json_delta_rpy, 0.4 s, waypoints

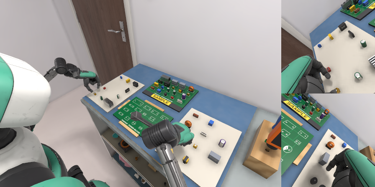R 469 -213 67, 0 0 -100, 100 0 0, 21, tips 15 22 124, 15 73 126, 6 43 74, -10 40 65, -21 39 59. L 468 332 68, 0 -1 -100, -100 0 0, 16, tips 15 -25 124, 15 -69 125, 6 -43 74, -10 -40 65, -21 -39 59. Base. Camera 219 -349 551, 51 57 -64, 69 -72 -10

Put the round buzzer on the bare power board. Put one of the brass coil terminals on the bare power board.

{"right": {"position": {"x": -6.6, "y": 13.4, "z": -14.7}, "rotation": {"roll": 0.1, "pitch": 0.1, "yaw": 0.1}, "grip": 0.24, "thumb": {"thumb_x": 0.1, "thumb_y": -1.6, "thumb_z": 0.8}, "index": {"index_x": 0.0, "index_y": 0.4, "index_z": 0.3}, "middle": {"middle_x": 0.0, "middle_y": 0.4, "middle_z": 0.5}, "ring": {"ring_x": -0.1, "ring_y": 0.0, "ring_z": 0.0}, "little": {"little_x": 0.0, "little_y": 0.0, "little_z": 0.7}}, "left": {"position": {"x": -6.1, "y": 3.5, "z": -13.4}, "rotation": {"roll": 0.2, "pitch": 0.3, "yaw": 0.2}, "grip": 0.19, "thumb": {"thumb_x": 0.0, "thumb_y": 1.8, "thumb_z": -0.1}, "index": {"index_x": 0.0, "index_y": -1.5, "index_z": -0.1}, "middle": {"middle_x": 0.0, "middle_y": -0.4, "middle_z": 0.5}, "ring": {"ring_x": 0.3, "ring_y": -0.1, "ring_z": 0.6}, "little": {"little_x": 0.1, "little_y": 0.0, "little_z": 0.6}}, "base": {"forward": 0.0, "left": -0.1, "turn_left": 0.0}}
